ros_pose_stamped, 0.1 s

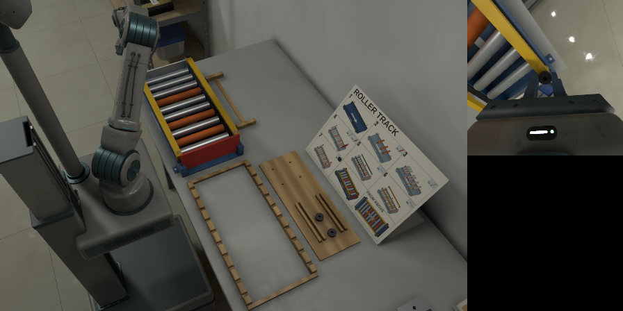R 251 522 909, 0 0 -100, -85 52 0, 26. Base. Camera 86 -785 1967, 25 56 -79, 91 -41 0
pose: {position: {x: 0.2507, y: 0.5224, z: 0.9089}, orientation: {x: -0.488, y: 0.873, z: 0.001, w: 0.001}}
gripper: {position: 0.0257}
base: {forward: 0.0000, left: 0.0000, turn_left: 0.000}

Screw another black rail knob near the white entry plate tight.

pose: {position: {x: 0.2503, y: 0.5217, z: 0.9087}, orientation: {x: -0.271, y: 0.963, z: 0.000, w: 0.001}}
gripper: {position: 0.0194}
base: {forward: 0.0001, left: 0.0000, turn_left: 0.000}
